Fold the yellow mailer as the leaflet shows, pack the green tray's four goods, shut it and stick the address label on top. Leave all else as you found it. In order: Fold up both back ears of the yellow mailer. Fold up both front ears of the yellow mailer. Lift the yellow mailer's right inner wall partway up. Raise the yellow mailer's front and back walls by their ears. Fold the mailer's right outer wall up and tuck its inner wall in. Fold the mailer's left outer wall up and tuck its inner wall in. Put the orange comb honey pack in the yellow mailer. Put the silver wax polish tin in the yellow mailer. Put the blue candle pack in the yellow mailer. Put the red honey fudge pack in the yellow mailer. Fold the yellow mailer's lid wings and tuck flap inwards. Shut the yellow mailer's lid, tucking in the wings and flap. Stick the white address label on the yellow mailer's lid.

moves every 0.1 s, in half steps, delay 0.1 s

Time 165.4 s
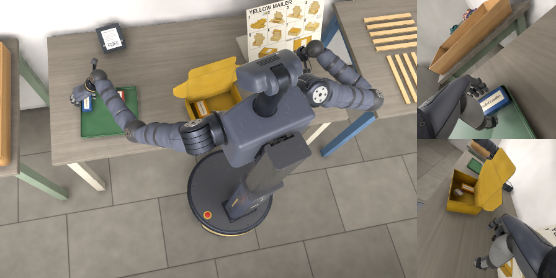C570 R600841455501600498402501517049t515503625i515590626m506544574r490540566l479539560e682803402 L375877435501600500599499516060t515491624i521416625m504415625r487415622l473416611e445822372

L526498503
L527502505
L521510503m500501500
L512514503
L505512502
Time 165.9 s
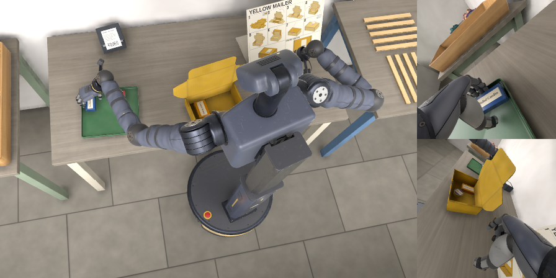C570 R600841455501600498402501517049t515503625i515590626m506544574r490540566l479539560e682803402 L381879436500600500599500516061t515491624i521416625m504415625r487415622l473416611e448825370

hold
hold
Lt500496500i500505500m500504500r500504500l499497499
Lt500495500m500505500r500505500l499498499
Lt500495500i500505500m500505500r500505500l499498499
Lt500496500i500505500m500505500r500505500l500497498
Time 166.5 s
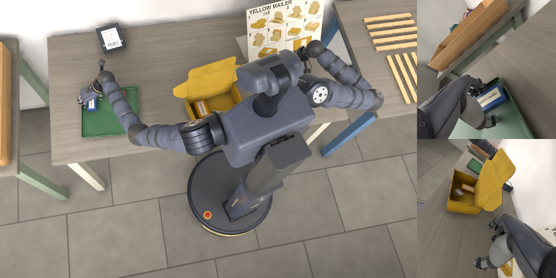C570 R600841455501600498402501517049t515503625i515590626m506544574r490540566l479539560e682803402 L381880436500600500599500516054t515488624i521419625m504418626r487418622l473417611e448826371

Lt500496500i500505500m500505500r500505500
Lt500496500i500505500m500505500r500506500l499497498
Lt500496500i500505500m500505500r500506500l499492498
Lt500496500i500505500m500506500r500506500
Lt500501500i500501500m500506500r500501500
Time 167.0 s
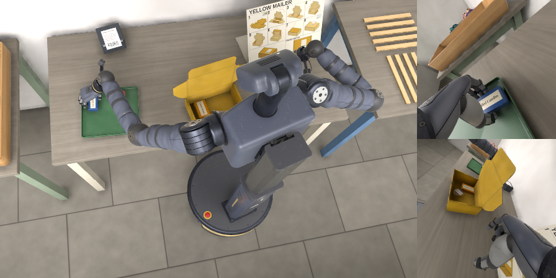C570 R600841455501600498402501517049t515503625i515590626m506544574r490540566l479539560e682803402 L381880436500600500599500516042t515483625i521426625m504426626r487426622l473416611e448826371

Lt500497500m500500499r500501499
Lt500491499i500502500m500500499r500502499
Lt500486498i500505499m500501499
Li500506499m500503499r500501500
Lt500488498i500507499m500504499r500502500
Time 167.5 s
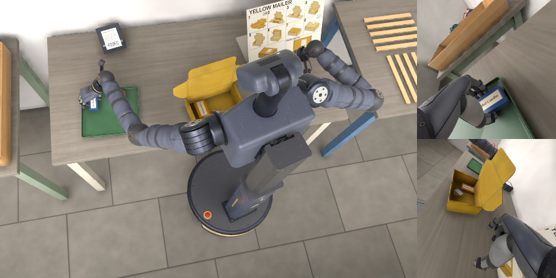C570 R600841455501600498402501517049t515503625i515590626m506544574r490540566l479539560e682803402 L381880436500600500599500516040t516482625i521427626m504427625r487428622l473410609e448826371

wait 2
L502452499e486490489
L505412497500502500500e477484480
L516418492500512500500e480490467
L530448488500524500500
L535470486500532500500
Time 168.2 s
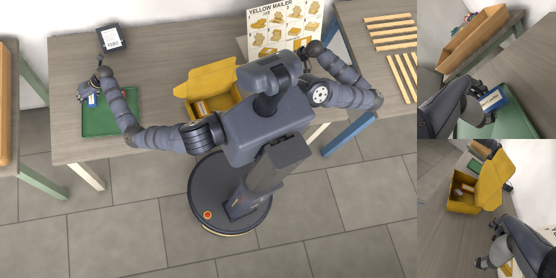C570 R600841455501600498402501517049t515503625i515590626m506544574r490540566l479539560e682803402 L383867436500600500599500512039t516482624i521428626m504427625r487428622l473410609e445824366

L538484487500536500500
L540492486500538500500
L543492484499538498500
L543492482499536498500
L543494484500536500500t499488498
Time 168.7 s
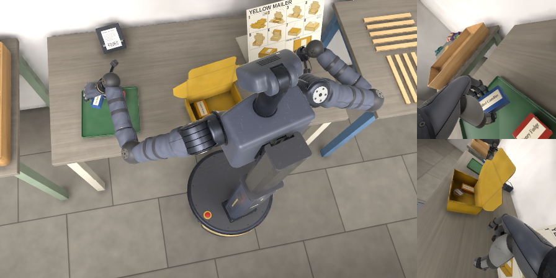C570 R600841455501600498402501517049t515503625i515590626m506544574r490540566l479539560e682803402 L394862432500600500598500479039t516482624i521428626m504427625r487428622l473410609e443825350

L543496484500538500500
L543494482502538499500
L543494482501538497500
L543494482499538498500
L543494482500538500500e488470450
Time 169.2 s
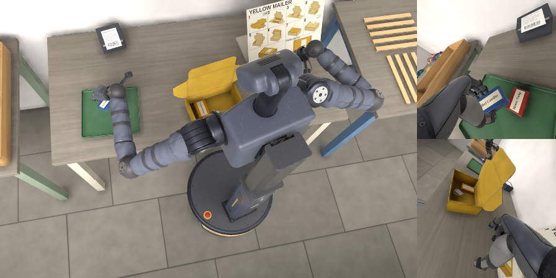C570 R600841455501600498402501517049t515503625i515590626m506544574r490540566l479539560e682803402 L405861427500600500584500446039t515482624i521428626m504427625r487427622l473410609e442822334

L543494482500536500500e489466452
L543494482500536500500
L543494484500538500500
L545496483499538498500
L543494482499538498500
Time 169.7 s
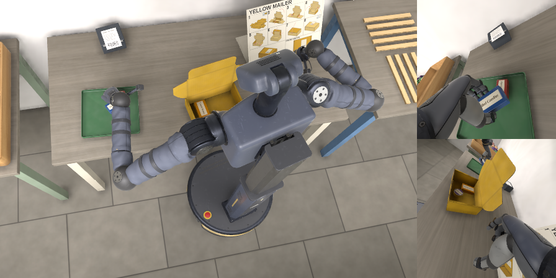C570 R600841455501600498402501517049t515503625i515590626m506544574r490540566l479539560e682803402 L417859422499600500560500420039t515482624i521428626m504427625r487427622l473410609e439813322

L543494482500538500500
L543494482502536499500
L543494482501536497500
L543494482500538500500
L543496482500538500500
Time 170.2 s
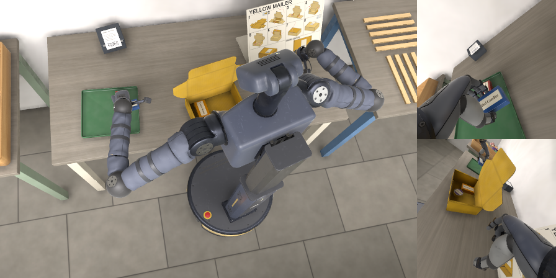C570 R600841455501600498402501517049t515503625i515590626m506544574r490540566l479539560e682803402 L428858418500600500531500405039t515482624i521428626m504427625r487427622l473410609e436802314

L543496482499538498500
L541494483500536500500
L541494483500536500500
L543494482500538500500
L543494482500538500500
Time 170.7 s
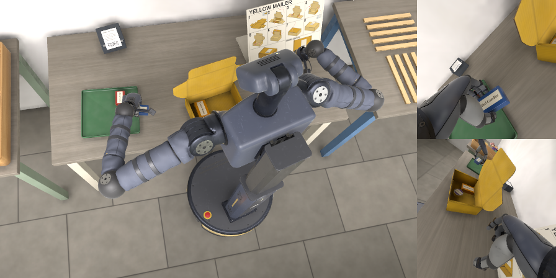C570 R600841455501600498402501517049t515503625i515590626m506544574r490540566l479539560e682803402 L441856413500600500492500400039t515482624i521428626m504427625r487427622l473410609e433789312

L541494483499538498500
L541494483499538498500
L540494481500538500500
L542496480500536500500
L543494482500536500500
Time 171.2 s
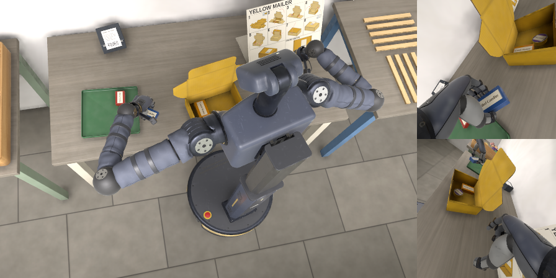C570 R600841455501600498402501517049t515503625i515590626m506544574r490540566l479539560e682803402 L452855408500600500457500410039t515482624i521428626m504427625r487427622l473410609e431782312

L541494483500538500500e501512502
L541494483500538500500e506532499
L543494482500538500500e504526503
L541494483500538500500t498488498r501503499e502524508
L542494485499538498500e501528513
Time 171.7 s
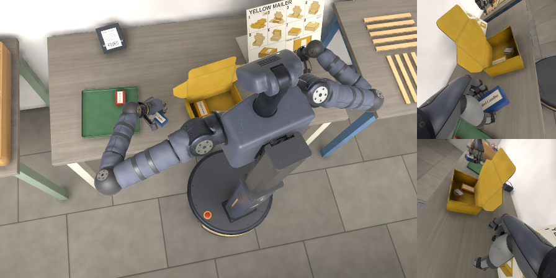C570 R600841455501600498402501517049t515503625i515590626m506544574r490540566l479539560e682803402 L464853403499600500428500430039t515482624i521428626m504427625r487427622l473410609e431785313

L541496489499538498500e503540516
L541496494500536500500e507550519
L550496499500530500500
L562496506500524500500
L579498523500514500500
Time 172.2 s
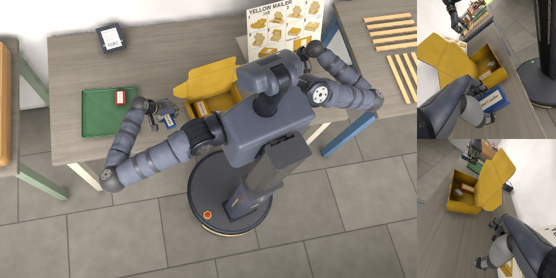C570 R600841455501600498402501517049t515503625i515590626m506544574r490540566l479539560e682803402 L474852401500600500410500456039t514482624i521428626m504427625r488427622l473410609e433797318

L591498539
L596498550
L598498554
L596500554
L595500553t500488498i499507498m500503500r500502500
